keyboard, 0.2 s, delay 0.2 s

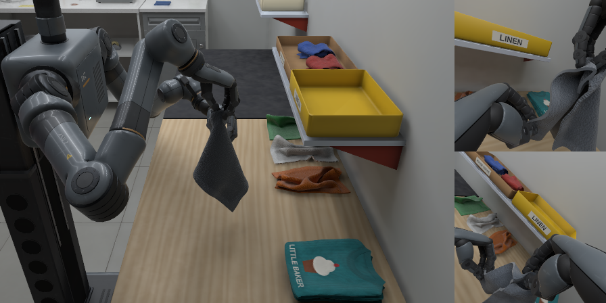R -17 434 923, 6 100 1, 96 -6 28, 0, tips 15 43 121, 24 57 125, 6 58 125, -13 51 121. L -16 561 994, -3 61 -79, -100 5 8, 0, tips 17 -43 122, 24 -56 124, 6 -54 124, -13 -50 121. Base. Camera 782, 0 51 86, 100 0 0

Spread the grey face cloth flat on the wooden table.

R> d7 f6 w2 q4 l1 L> d8 r5 w13 i5 e1 l2
